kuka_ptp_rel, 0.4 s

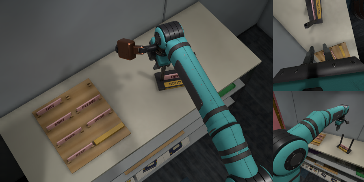R joints 22 8 80 5 81 -85, 735 -247 1061, 20 2 -98, -87 46 -17, 30. Camera 281 356 2244, 31 -35 -89, -71 -70 2

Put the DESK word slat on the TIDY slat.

PTP_REL {A1 -7.31, A2 -0.86, A3 3.40, A4 0.34, A5 -4.25, A6 2.82}
